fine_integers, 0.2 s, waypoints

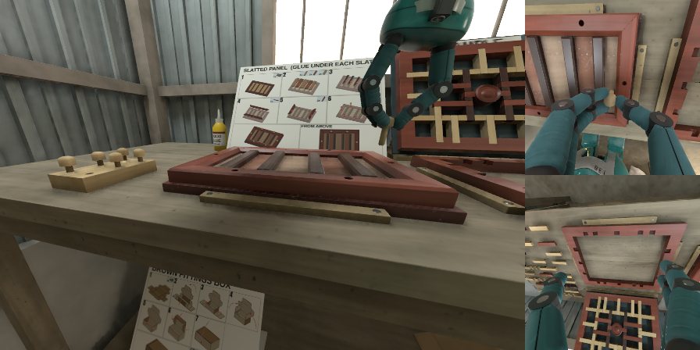R 370 -371 203, 29 -17 -94, 2 98 -17, 126, tips 0 -75 146, 12 74 147, -12 74 147. L 485 -93 101, 0 13 -99, -2 -99 -13, 7, tips 0 11 145, 12 -13 146, -12 -12 146. Base. Head 14 17. Camera 181 23 96, 93 23 -30, 25 -97 0
37028,-37119,20256,-97,28335,-2502,12610,0,-7489,14558,1152,7367,14672,-1151,7367,14672,48540,-9270,10082,-30128,235,44,685,0,1150,14491,1152,-1300,14606,-1151,-1192,14632,0,0,0,2482,3002

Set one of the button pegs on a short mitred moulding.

37031,-37083,20248,-100,28334,-2494,12610,0,-7487,14559,1151,7360,14675,-1152,7360,14675,49330,-11144,9281,-30215,272,-73,0,0,-120,13862,1152,-248,14228,-1151,-174,14172,-2,1,0,2488,3001
